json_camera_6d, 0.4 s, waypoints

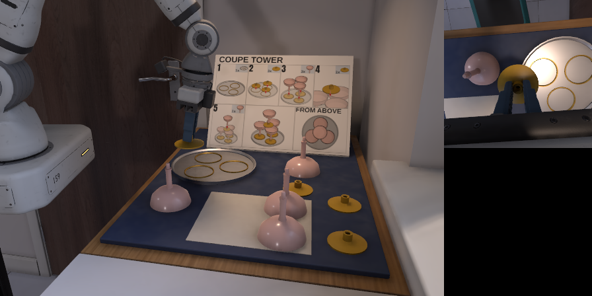R -77 -31 884, -16 91 38, 21 -34 92, 16. Camera 422, -2 -94 -35
{"arm": {"position": [-0.077, -0.031, 0.884], "rotation": [-0.965, -0.223, 0.136, 0.208, -0.342, 0.916], "gripper": 0.016}}

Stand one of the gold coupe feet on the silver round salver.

{"arm": {"position": [-0.060, 0.017, 0.961], "rotation": [-0.966, -0.221, 0.138, 0.210, -0.348, 0.914], "gripper": 0.011}}
